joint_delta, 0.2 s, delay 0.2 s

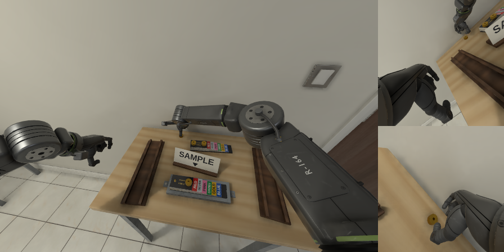R joints 97 1 -119 61 -107 52 -107, 659 32 35, 0 0 -100, 100 0 0, 23, tips 13 15 91, 14 64 92, 6 37 62, -9 34 56, -18 33 50. L joints 119 87 -114 134 70 -63 42, 430 297 134, 1 0 -100, -99 17 -1, 33, tips 13 -8 91, 13 -70 93, 6 -37 62, -9 -34 56, -18 -32 49. Torso joints 676. Base. Camera 139 0 507, 77 -2 -64, -2 -100 0

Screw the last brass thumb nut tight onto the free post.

R479493488489479484516499i500499500m500500499r500500500l500500500 L500500500499501500499501t500500500i500500500m500500500r500500500l501500499 B500500500
